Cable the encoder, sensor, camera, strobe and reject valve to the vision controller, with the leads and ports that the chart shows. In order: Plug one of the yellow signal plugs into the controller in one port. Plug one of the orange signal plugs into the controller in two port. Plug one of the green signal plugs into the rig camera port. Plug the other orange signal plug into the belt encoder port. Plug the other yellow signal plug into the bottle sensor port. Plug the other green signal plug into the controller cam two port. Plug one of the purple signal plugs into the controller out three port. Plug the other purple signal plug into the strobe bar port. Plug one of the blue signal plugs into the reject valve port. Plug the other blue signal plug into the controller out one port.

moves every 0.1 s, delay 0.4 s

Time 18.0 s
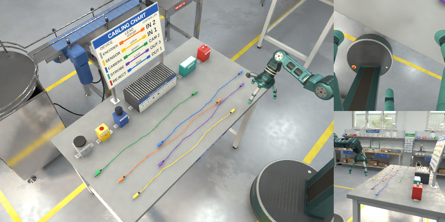C554 R628798495498600502573500568148t500416653i573542653m427542653e678734452

hold
R503498500501501500500t500506500i495497500m505497500
R507496501504503499500t500512500i490494500m510494500
R513493501507506499500i490494500m510494500
R519490501510509498500t500509500i491495500m509495500
R523487501512511498500t500506500i491495500m509495500
R525485501513511498500t500505500i491495500m509495500
R526485502514512497500t500505500i491495500m509495500
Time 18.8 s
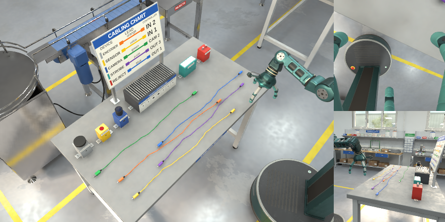C554 R629797496499600505574498567140t500422653i568539653m432539653e680735450

R525486502514512497500t500507500i491495500m509495500
R525486502514512497500t500508500i490495500m510495500
R525486502514512497500t500508500i490494500m510494500
R525486502514512497500t500508500i490494500m510494500
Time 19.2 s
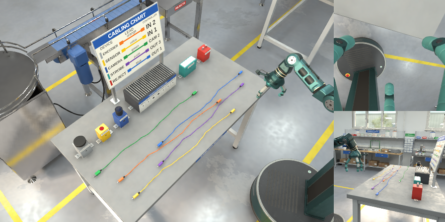C554 R639792497503598521583486553115t500432653i556533653m444533653e687740439

R525486502514512497500t500508500i490494500m510494500
R525487502514512497500t500508500i490494500m510494500
R525487502514512497500t500508500i489494500m511494500
R524487502514511497500t500511500i489494500m511494500
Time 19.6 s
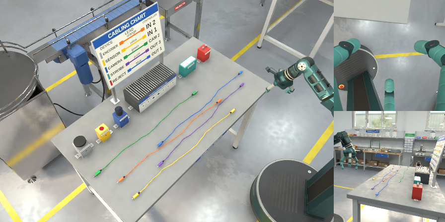C554 R651785498513591540591473533093t500440653i546526653m454526653e694743427

R523487502514511497500t500512500i495497500m505497500
R521489502512510498500t500512500i495497500m505497500
R518491501510508498500t500513500
R514493501508507498500t500504499i492495498m508495498
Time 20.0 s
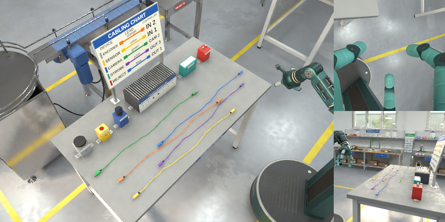C554 R662779499525580554593465509069t500450653i534520653m466520653e701744418

R509495501506505499500t500514495i480489491m520489491
R505497501t500502499i499499499m501499499
R502499500501501499500t500502501i505503502m495503502
hold
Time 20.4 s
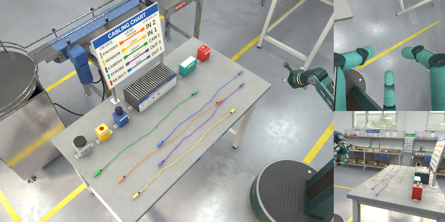C554 R673773500538567564591462487046t500467653i527515653m473515653e706743411

R500500500500500500500
hold
hold
B503500503
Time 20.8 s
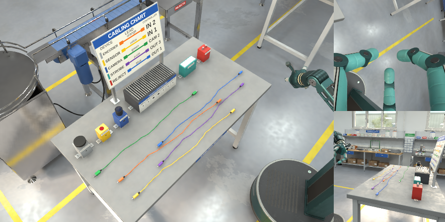C554 R675771501541564565590461482037t500471652i522513651m478513651e707743409

B511500511
B522500522
R496501501 B533501532
B543502542
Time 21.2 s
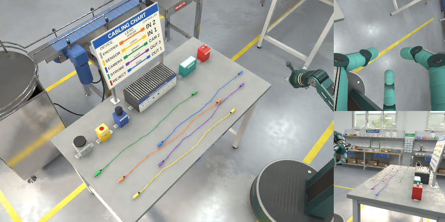C554 R675772501540564565591462482042t500470653i525515653m475515653e707743409

B551502549
B557503555
R499500498 B562503561
B564504562
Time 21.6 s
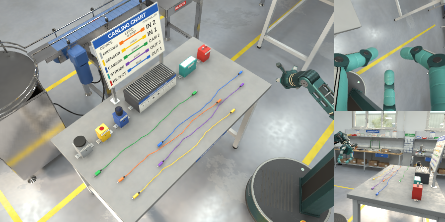C554 R658771500535565568592462489042t500470653i525515653m475515653e699743411

B565504564
B565504562
B562504559
B558503555
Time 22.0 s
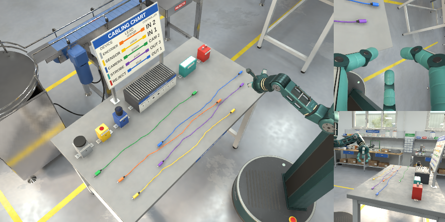C554 R618772494523564573592462505042t500470653i525515653m475515653e675743414

B551503548
R502499500 B543502541
B533501531
B523501521
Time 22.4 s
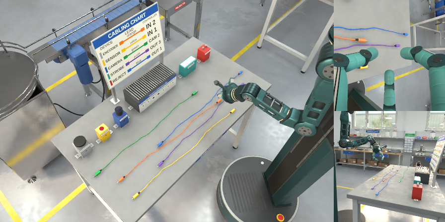C554 R576772479509564576589461523042t500470653i525515653m475515653e648743411

B512501512
R504499502
hold
hold
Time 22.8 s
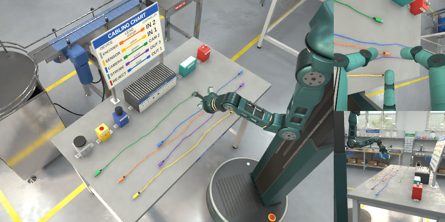C554 R552772466500564577586461533042t500470653i525515653m475515653e630743407

hold
hold
hold
hold
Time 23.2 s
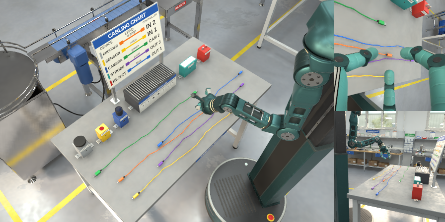C554 R551772465499564576586462534042t500470653i525515653m475515653e627743406

hold
hold
R500502500 B500500500
R499508500e500508500
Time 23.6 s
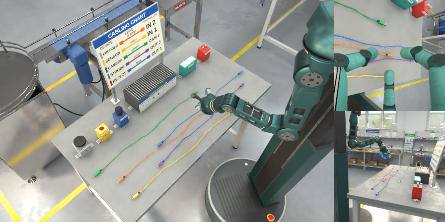C554 R550772465499564577586461534042t500470653i525515653m475515653e627743406

R500516500e500517500
R500522500e500521500
R500526500e501520500
R500524500e501520500
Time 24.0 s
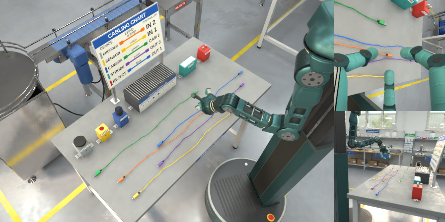C554 R550772465499564577586462534042t500470653i525515653m475515653e627743406

R500520500e501520500
R500519500e500520500
R500520500e500520500
R500519500e500520500
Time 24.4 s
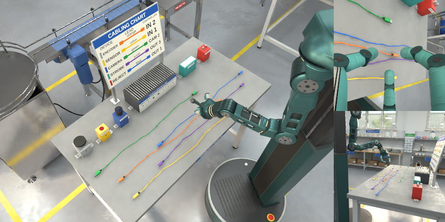C554 R550781465499564577586462534042t500470653i525515653m475515653e627751406

R500516500e499520500
R500510500e499518501
hold
hold
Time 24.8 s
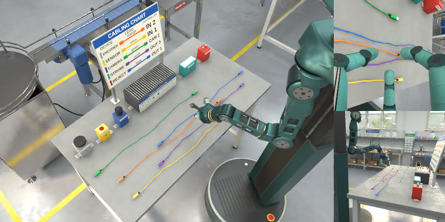C554 R550791465499564577586462534042t500470653i525515653m475515653e628760406

hold
hold
hold
R504500499500503500500
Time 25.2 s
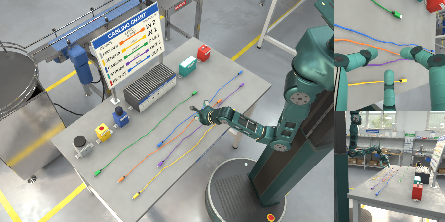C554 R550795465499564577586462534042t500470653i525515653m475515653e627767406

R508499499500507500500
R513498499500511500500
R517498499500514500500
R520497499501516500500
R522497499501518500500
